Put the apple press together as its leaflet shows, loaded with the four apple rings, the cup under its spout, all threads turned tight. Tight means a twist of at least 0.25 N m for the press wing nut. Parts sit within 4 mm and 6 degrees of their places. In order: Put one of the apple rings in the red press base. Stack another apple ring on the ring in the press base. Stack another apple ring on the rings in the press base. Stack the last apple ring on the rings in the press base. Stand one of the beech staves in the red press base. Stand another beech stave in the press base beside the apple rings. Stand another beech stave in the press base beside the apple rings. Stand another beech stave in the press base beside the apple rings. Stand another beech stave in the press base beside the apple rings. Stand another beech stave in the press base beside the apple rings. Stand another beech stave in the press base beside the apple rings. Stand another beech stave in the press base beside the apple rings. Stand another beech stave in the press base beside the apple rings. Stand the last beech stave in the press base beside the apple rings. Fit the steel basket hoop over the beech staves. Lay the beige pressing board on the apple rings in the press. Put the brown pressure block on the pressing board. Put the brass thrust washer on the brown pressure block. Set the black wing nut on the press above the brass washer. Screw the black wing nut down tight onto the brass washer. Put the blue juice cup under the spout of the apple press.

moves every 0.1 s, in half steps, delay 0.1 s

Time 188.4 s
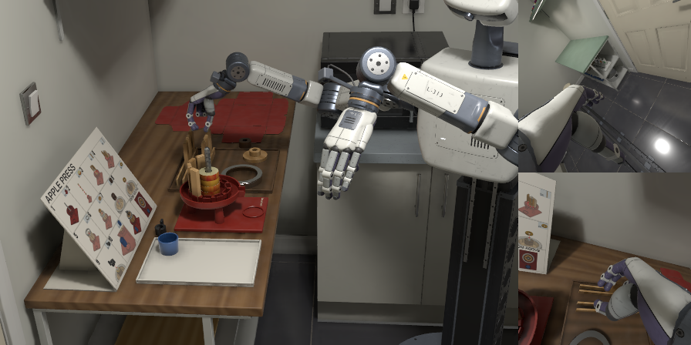C527 R445713753489597476407499537023t515528624i524566625m506566625r490540566l479539559e550699758 L532658554500600500558500581096t515512623i521394624m504394625r487393622l472396602e622642557

R495520585500462500500e478478501
R494534570500470500500e479484499
R495552552500478500500
R498556530502486499500
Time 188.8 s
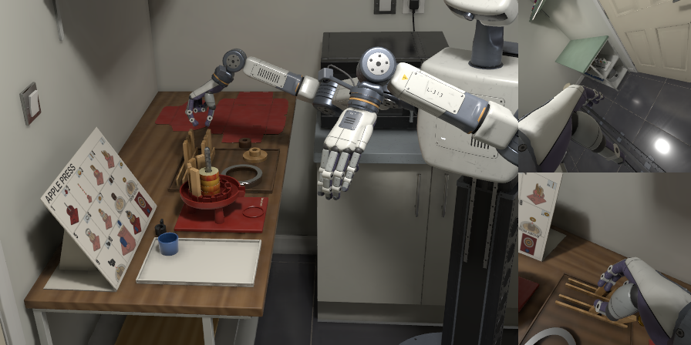C527 R445718769496596474401500515023t515528624i524566625m506566625r490540566l479539559e545696758 L532658554500600500558500581096t515512623i521394624m504394625r487393622l472396602e622642557

R501550514
R500530503
R501516502
R500504500
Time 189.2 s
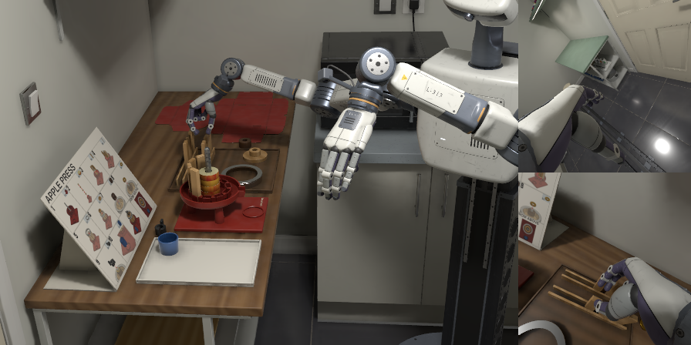C527 R444726771498597474401500510023t515528624i524566625m506566625r490540566l479539559e545697757 L532658554500600500558500581096t515512623i521394624m504394625r487393622l472396602e622642557

hold
hold
R500512500
R500526500
R500540500
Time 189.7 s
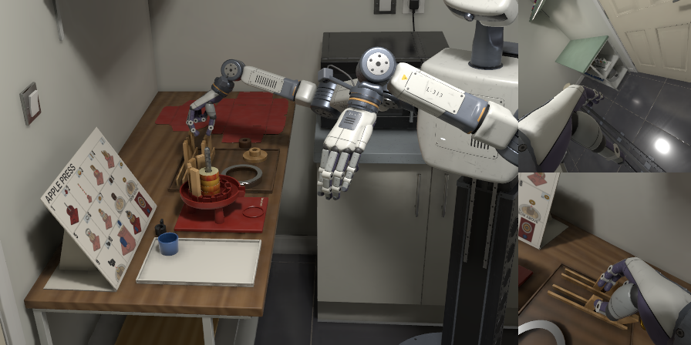C527 R445728772498597474401500510023t515528624i524566625m506566625r490540566l479539559e545698756 L532658554500600500558500581096t515512623i521394624m504394625r487393622l472396602e622642557

R500542500
R500536500
R500526500
R500514500
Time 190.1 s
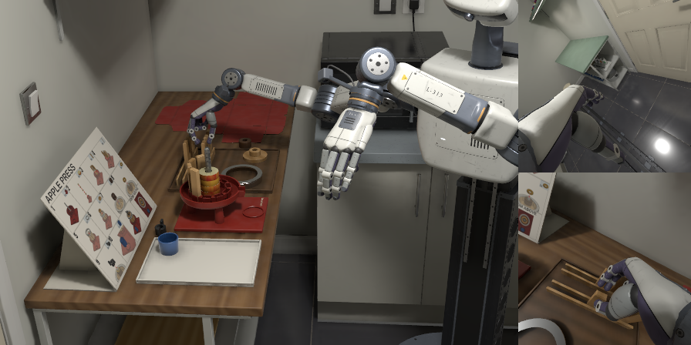C527 R444735772498597474401500510023t515528624i524566625m506566625r490540566l479539559e545701755 L532658554500600500558500581096t515512623i521394624m504394625r487393622l472396602e622642557

hold
hold
Rt500505500i500495500m500495500
hold
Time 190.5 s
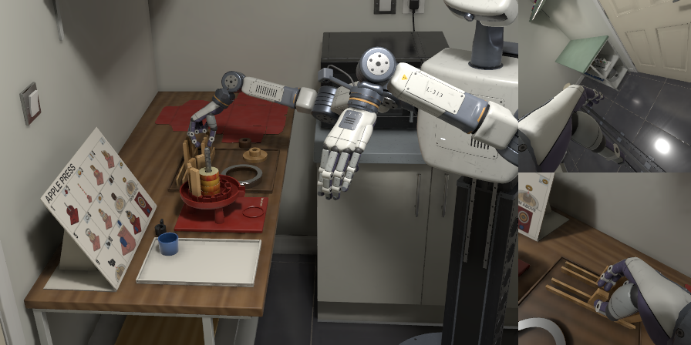C527 R444737772498597474401500510022t515529624i524565625m506565625r490540566l479539559e545701755 L532658554500600500558500581096t515512623i521394624m504394625r487393622l472396602e622642557

Rt500505500i500495500m500495500
Rt500505500i500494500m500495500
Rt500504500i500495500m500495500
Rt500504500i500494500m500495500
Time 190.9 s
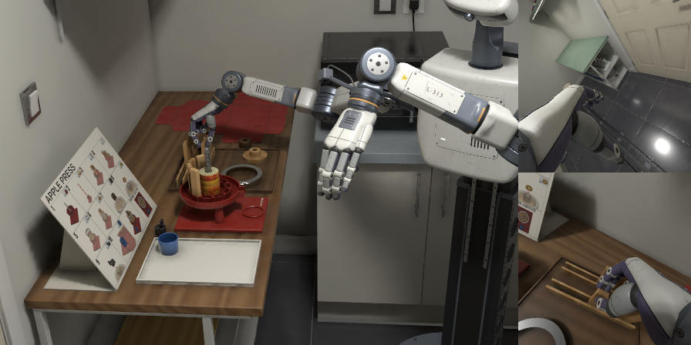C527 R444737772498597474401500510010t515534625i524558626m507559626r490540566l479539559e545701755 L532658554500600500558500581096t515512623i521394624m504394625r487393622l472396602e622642557

Rt500505499i499497499m500498499
Rt501515494i498494497m499494496r500500498l500501498
Rt503525490i497490495m499490494r500500497l500500497
Rt503526489i497488495m499488494
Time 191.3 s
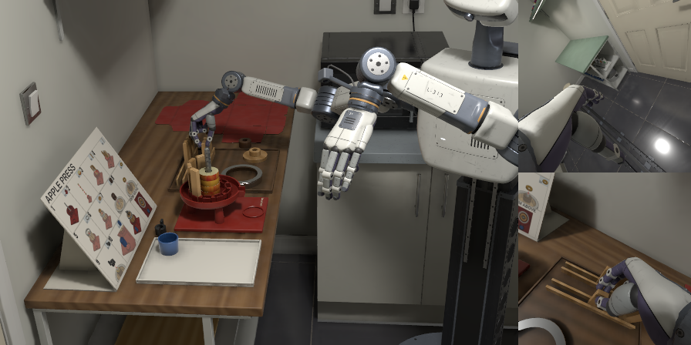C527 R444737772498597474401500510007t515535624i524557625m506558625r490540564l479539558e546701755 L532658554500600500558500581096t515512623i521394624m504394625r487393622l472396602e622642557

Ri498487495r500500497l501500497
Rr500500497
Rl501501498
Rr500500497l500500498
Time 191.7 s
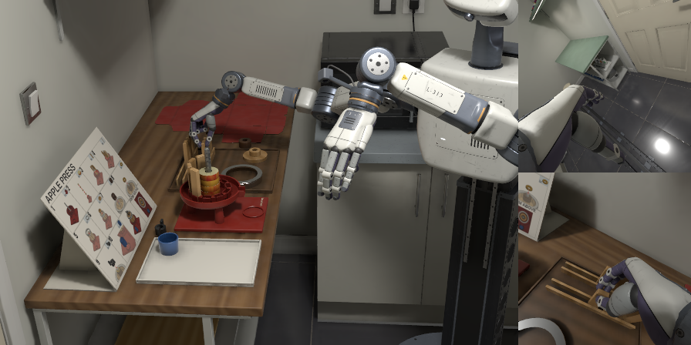C527 R444737772498597474401500510007t515536624i524557625m506557625r490540561l479540555e545701755 L532658554500600500558500581096t515512623i521394624m504394625r487393622l472396602e622642557

hold
Rr500501497l500500498
R500488500
R500468500500498500500
R501452492500494500500r499501498l500501499
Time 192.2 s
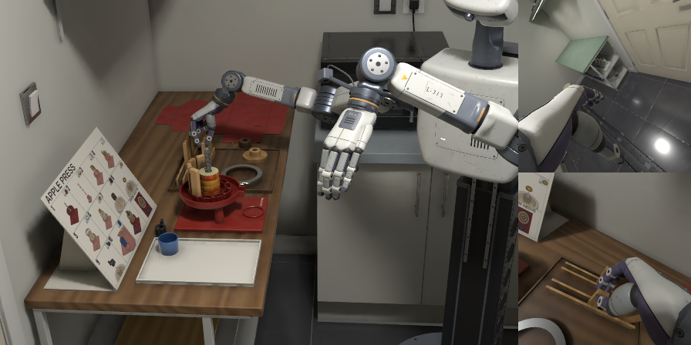C527 R444734772498597474400500510007t515536624i524557625m506557625r490541558l479540552e545700755 L532658554500600500558500581096t515512623i521394624m504394625r487393622l472396602e622642557

R504454479500486500500
R506462465498474501500
R507470454498466501500
R507476447498460501500r500502499l500501499
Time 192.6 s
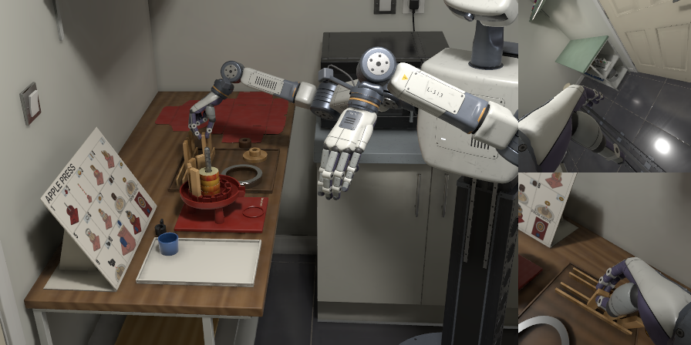C527 R446726766501597474400499495007t515536624i524557625m506558625r490542556l478541552e544698756 L532658554500600500558500581096t515512623i521394624m504394625r487393622l472396602e622642557

R507478444500458500500
R509480443500456500500
R509478440500456500500
R509478440498458501500
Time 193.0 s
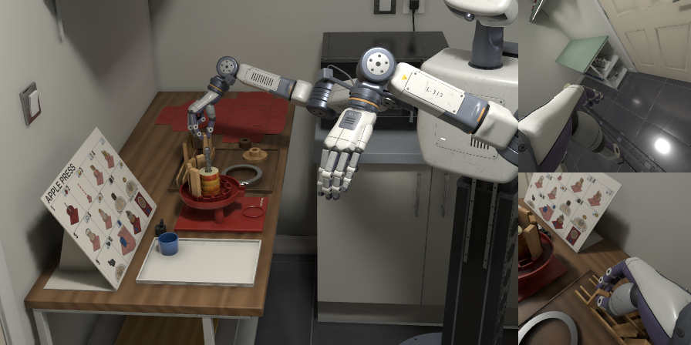C527 R448722754508597475406499467007t515536624i524557625m506558625r490543556l478542551e541697755 L532658554500600500558500581096t515512623i521394624m504394625r487393622l472396602e622642557

R508478441498458501500
R509480443497458500500e478480494
R509478443499458498500
R509478443500458500500
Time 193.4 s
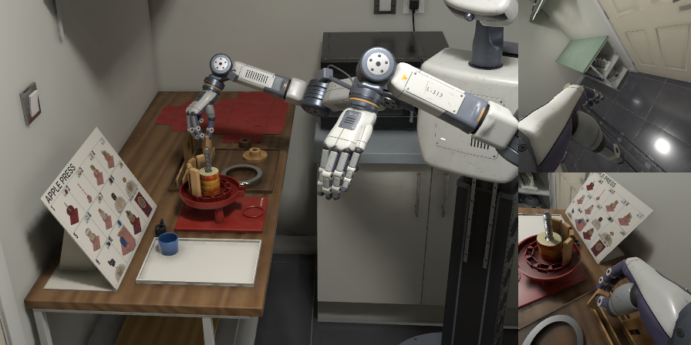C527 R450718743515596478419499441007t515536624i524557625m506558625r490543556l478542551e537693753 L532658554500600500558500581096t515512623i521394624m504394625r487393622l472396602e622642557

R509478443498458501500
R509478440498456501500
R508478441500458500500
R508478441500458500500
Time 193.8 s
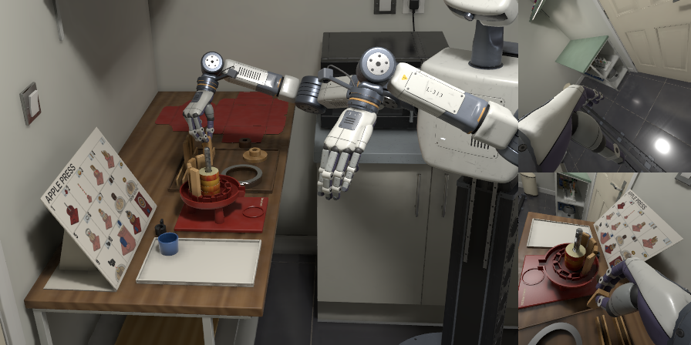C527 R452714732519597483439498420007t515536624i524557625m506558625r490543556l478542551e531690751 L532658554500600500558500581096t515512623i521394624m504394625r487393622l472396602e622642557

R510480441500458500500
R510480441497458500500
R510478441497458500500
R509478443498460501500
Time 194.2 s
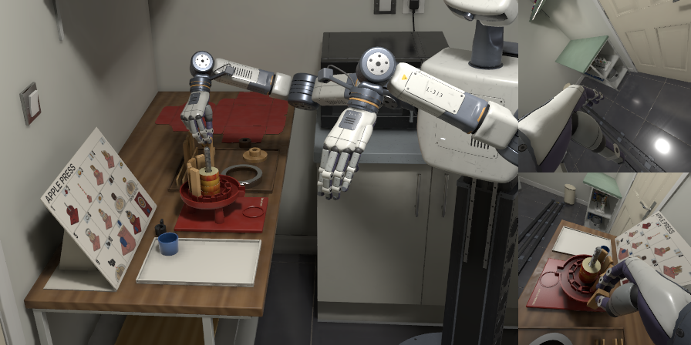C527 R454710720523597488464497407007t515536624i524557625m506558625r490543556l478542551e525686747 L532658554500600500558500581096t515512623i521394624m504394625r487393622l472396602e622642557

R508480445500462500500
R509490455500468500500
R506504468500476500500
R503520480498486501500e497490500
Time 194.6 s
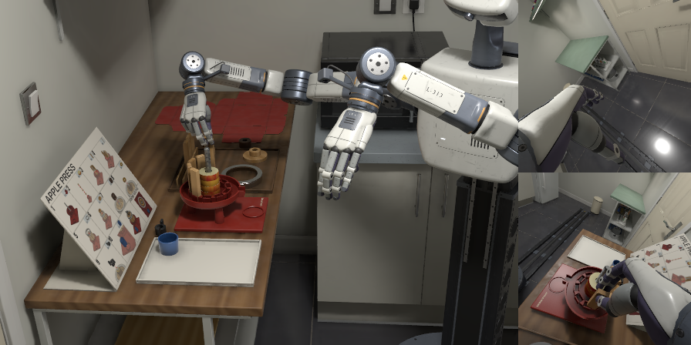C527 R455708711525597494486498401007t515536624i524557625m506558625r490543556l478542551e521682744 L532658554500600500558500581096t515512623i521394624m504394625r487393622l472396602e622642557

R501530492e502500503
R502528499499498498500
R500516500
hold
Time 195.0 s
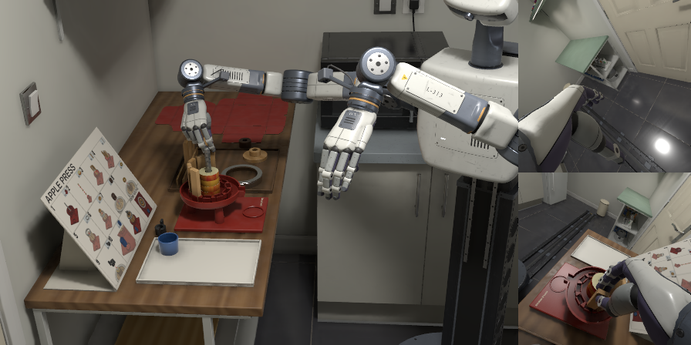C527 R455713710526597494489497401007t515536624i524557625m506558625r490543556l478542551e521682745 L532658554500600500558500581096t515512623i521394624m504394625r487393622l472396602e622642557

hold
Rt504524490
R501500502500502500500
R501504502500506500500
R502506503502512499500
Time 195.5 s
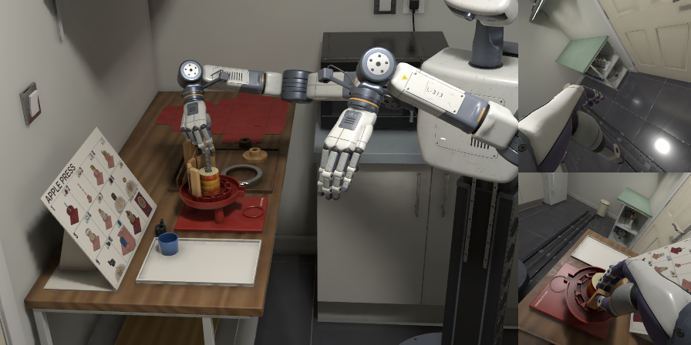C527 R455713710525597494488497401007t515536624i524557625m506557625r490543556l478542551e521682745 L532658554500600500558500581096t515512623i521394624m504394625r487393622l472396602e622642557

R504510502
R503510500
R500514500
R499516498
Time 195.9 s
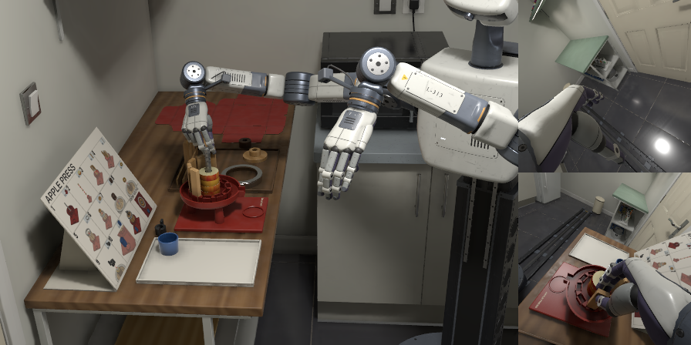C527 R456715711526596494484498401007t515536624i524557625m506557625r490543556l478542551e523684746 L532658554500600500558500581096t515512623i521394624m504394625r487393622l472396602e622642557

R500522500
R500522500
R500516500
hold
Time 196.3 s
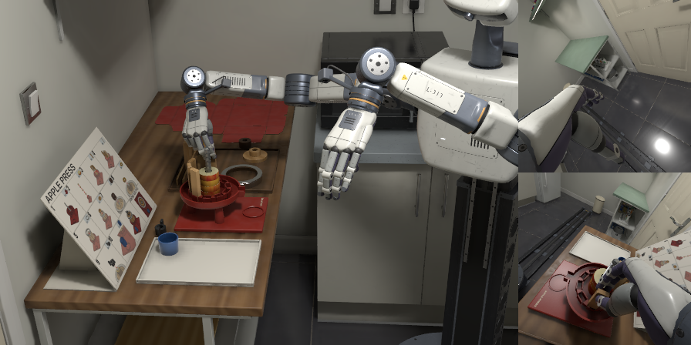C527 R456719711526596494484498401007t515536624i524557625m506557625r490543556l478542551e523685745 L532658554500600500558500581096t515512623i521394624m504394625r487393622l472396602e622642557

hold
hold
Rt502513496i498493498m499494497
Rt501500500i500499500m500499500
Rt500498500i500502500m500502500
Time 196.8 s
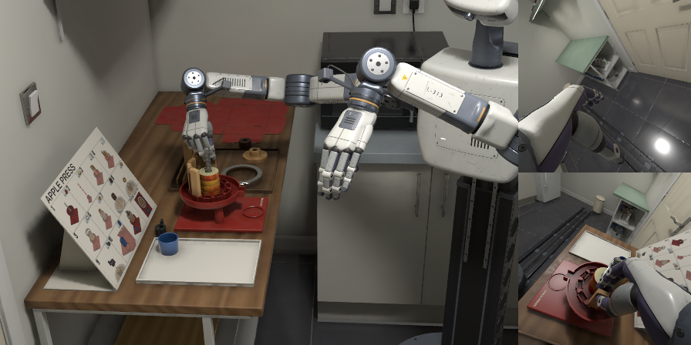C527 R456719711526596494484498401007t515535624i524557626m506558625r490543556l478542551e523685745 L532658554500600500558500581096t515512623i521394624m504394625r487393622l472396602e622642557

Rt500496500i500504500m500504500
Rt500496500i500506500m500506500r500499502l500499501
Rt500496500i500505500r500496504l501498505
Rt500498500r500499505l500499504
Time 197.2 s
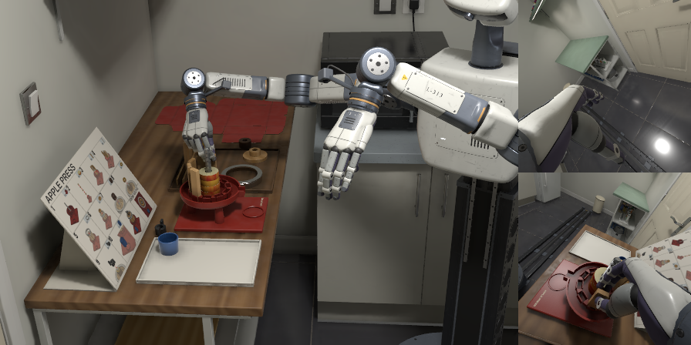C527 R456719711526596494484498401017t515531624i524562626m506563625r490543556l478541551e523685745 L532658554500600500558500581096t515512623i521394624m504394625r487393622l472396602e622642557

Ri499501500r500499503l501498504
Rr500500506l501499504
Rl501499504
R500492500r500499505l500501503
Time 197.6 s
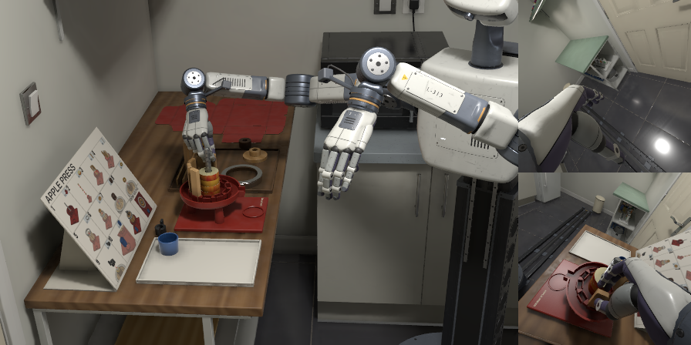C527 R456719711526596494484498401020t515530624i524564626m506564626r490540563l479539557e523685745 L532658554500600500558500581096t515512623i521394624m504394625r487393622l472396602e622642557

R500474500r500500502l500500501
R498454501l500500501
R500438503500502500500
R497442510500508500500t500498500i500502500m500502500
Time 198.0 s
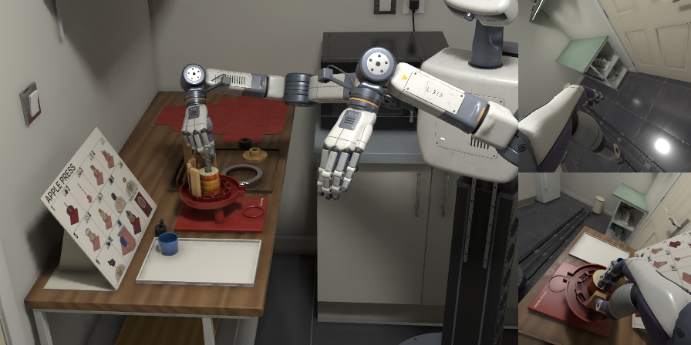C527 R456713711526596494484498401020t515530624i523564626m506564626r490540566l479539559e522683745 L532658554500600500558500581096t515512623i521394624m504394625r487393622l472396602e622642557

R493458523500516500500
R485482539502524499500m500501500
R479500551502534499500e513502513
R477514558502538499500
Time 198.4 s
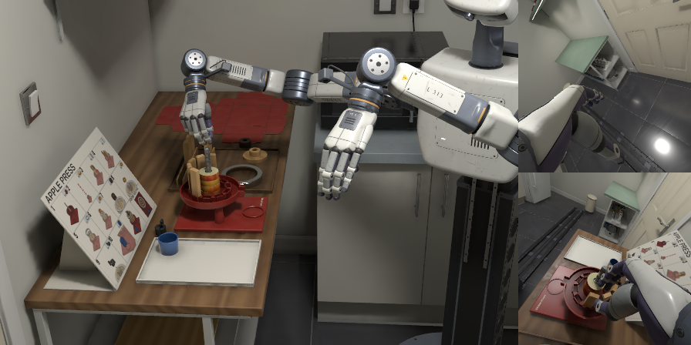C527 R454706716525596491472498404023t515528624i523566626m506566626r490540566l478539560e523683746 L532658554500600500558500581096t515512623i521394624m504394625r487393622l472396602e622642557

R475520562500542500500
R475522562500542500500
R476522561500542500500
R476522561503542500500
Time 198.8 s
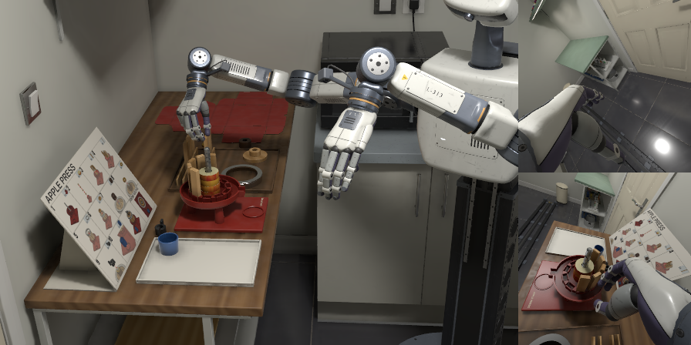C527 R449709727522596484446498416024t515528624i523566626m506566625r490540566l478539560e526685748 L532658554500600500558500581096t515512623i521394624m504394625r487393622l472396602e622642557

R476522561501542502500
R475522562501542502500
R476522561500542500500
R475522560502542499500
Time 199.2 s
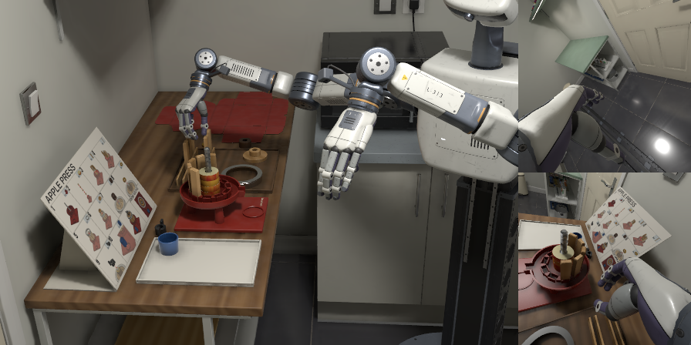C527 R444714739516596479425498434024t515528624i523566626m506566625r490540566l478539560e529688750 L532658554500600500558500581096t515512623i521394624m504394625r487393622l472396602e622642557

R475522560502540499500
R476522561503540500500e509498508
R476522561501542502500e510498510
R478522560501542502500
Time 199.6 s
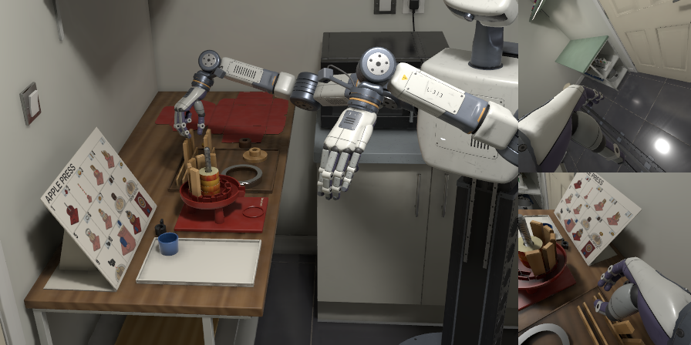C527 R439718751511596476409500458024t515528624i523566626m506566625r490540566l478539560e530687751 L532658554500600500558500581096t515512623i521394624m504394625r487393622l472396602e622642557

R477522558500542500500
R475522560502542499500
R475522560502542499500
R476520557503538500500
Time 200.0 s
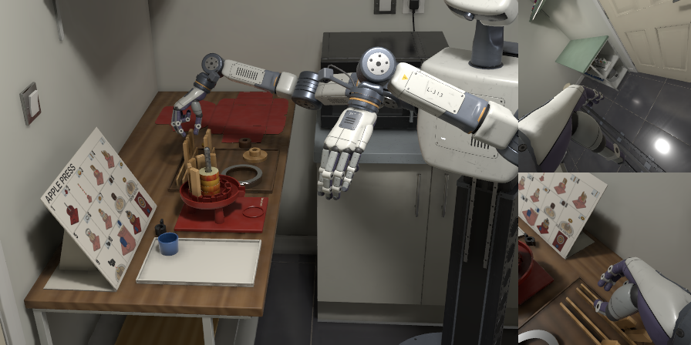C527 R434722763504596473401500485024t515528624i523566626m506566625r490540566l478539560e530687751 L532658554500600500558500581096t515512623i521394624m504394625r487393622l472396602e622642557

R481518550501534502500
R485516539501528502500
R490514526500518500500
R493510513502510499500
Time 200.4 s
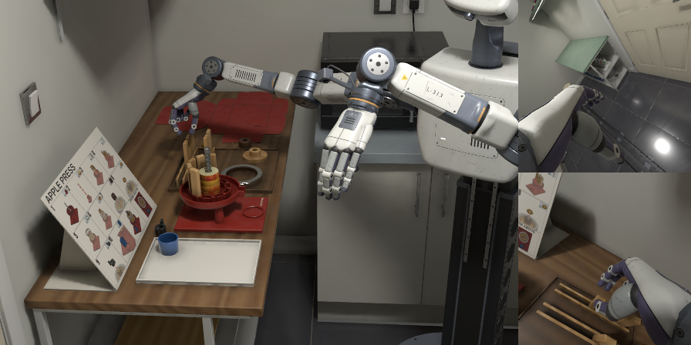C527 R430726772498596474400500507024t515528624i523566626m506566625r490540566l478539560e529686750 L532658554500600500558500581096t515512623i521394624m504394625r487393622l472396602e622642557

hold
hold
hold
R500512500
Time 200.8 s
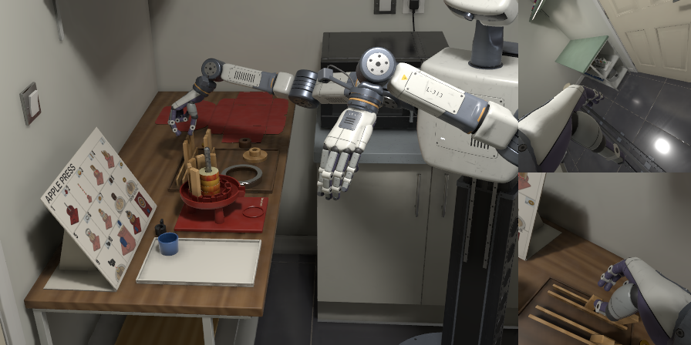C527 R430727773498597474400500510024t515528624i523566626m506566625r490540566l478539560e528686750 L532658554500600500558500581096t515512623i521394624m504394625r487393622l472396602e622642557

R500526500500498500500
R500540500
R500544500
R500538500
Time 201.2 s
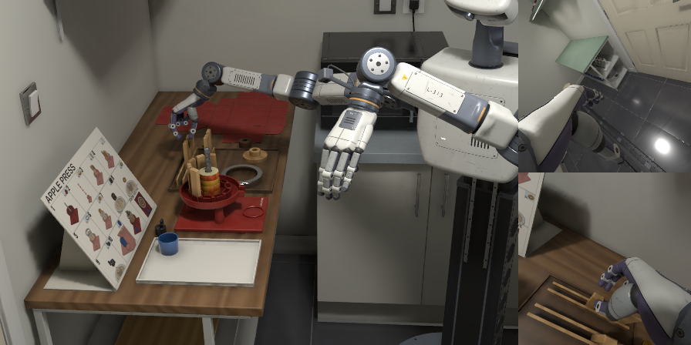C527 R430732773498597474400500509024t515528624i523566626m506566625r490540566l478539560e527687749 L532658554500600500558500581096t515512623i521394624m504394625r487393622l472396602e622642557

R500526500
R500512500
hold
hold
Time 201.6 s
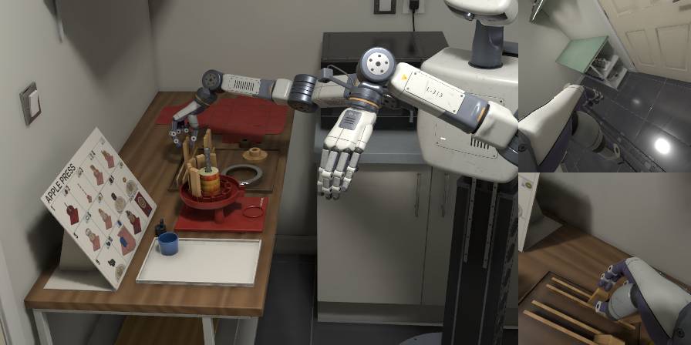C527 R430737773498597474400500509024t515528624i523566626m506566625r490540566l478539560e527688748 L532658554500600500558500581096t515512623i521394624m504394625r487393622l472396602e622642557

Rt500505500i500494500m500495500
hold
Rt500505500i500494500m500494500
Rt500504500i500494500m500494500
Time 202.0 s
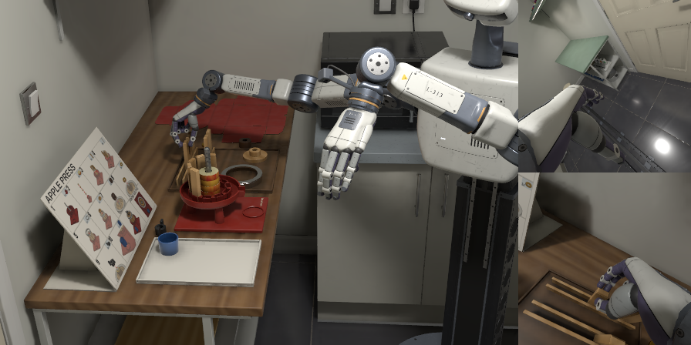C527 R430737773498597474400500509014t515532624i523560626m506561626r490540566l478539560e527688748 L532658554500600500558500581096t515512623i521394624m504394625r487393622l472396602e622642557

Rt500504500i500494500m500494500
Rt500504500i500493500m500494500
Rt500505498i500497498m500498498
Rt501516494i498493496m499494496r500500498l500501498
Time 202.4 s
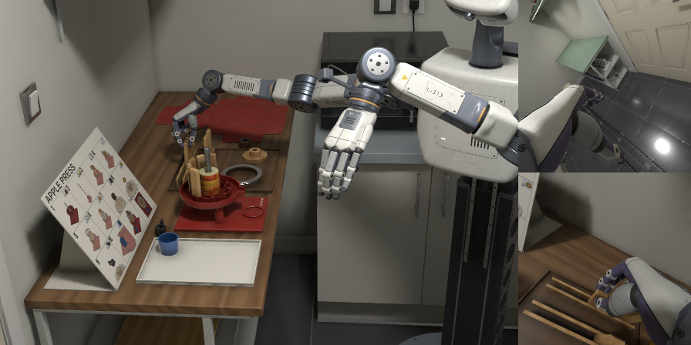C527 R430737773498597474400500509009t515532625i524556626m507556626r490540566l478539560e527688748 L532658554500600500558500581096t515512623i521394624m504394625r487393622l472396602e622642557

Rt503525490i497490495m499490494r500500497l501500497
Rt503526489i497488495m499489494l501501497
Rt503524490m499488494r500500497l501501497
Ri498487495r500500497
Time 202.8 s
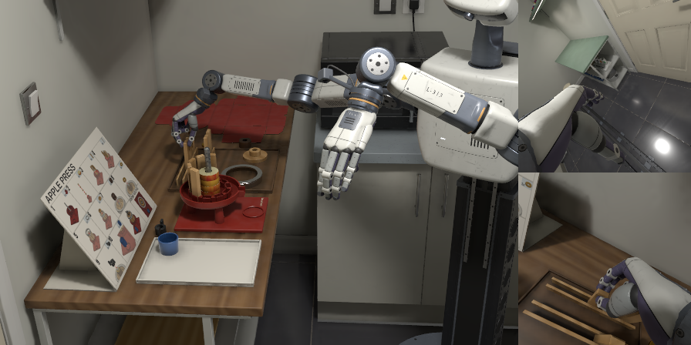C527 R430737773498597474400500509007t515535624i523557625m506557625r490540563l479540556e527689748 L532658554500600500558500581096t515512623i521394624m504394625r487393622l472396602e622642557

Rl500500498
Rr500500497l500500498
hold
Rr500501497l500501498
R500488500
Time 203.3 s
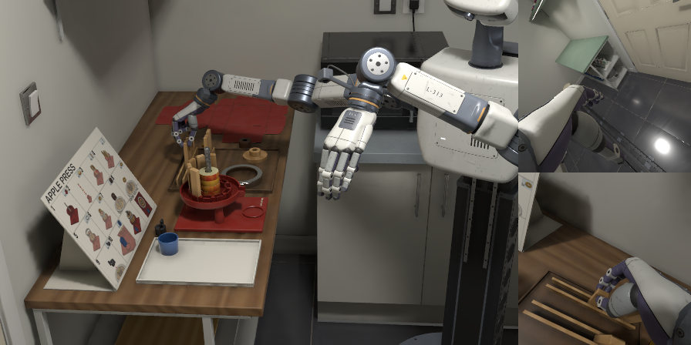C527 R430737773498597474400500509007t515535624i524556625m506557625r490540559l479540553e527689748 L532658554500600500558500581096t515512623i521394624m504394625r487393622l472396602e622642557

R500468500
R500438497500498500500r500501498l500501498
R502412496500496500500
R505400481500490500500
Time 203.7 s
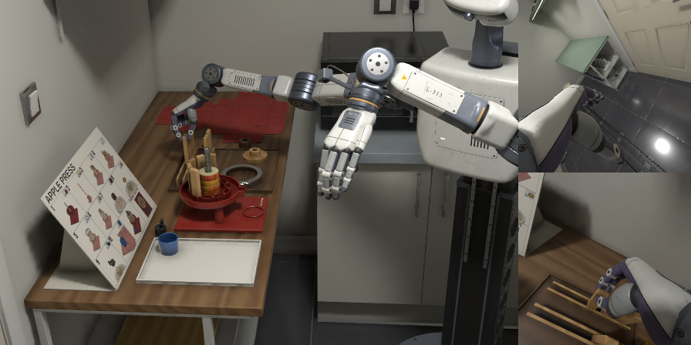C527 R430727773498597474400500508007t515535624i524557625m506557625r490542556l478542551e528686750 L532658554500600500558500581096t515512623i521394624m504394625r487393622l472396602e622642557

R511406459500480500500r499502499e511478517
R515424438500470500500
R518444425500462500500
R519454420498460501500
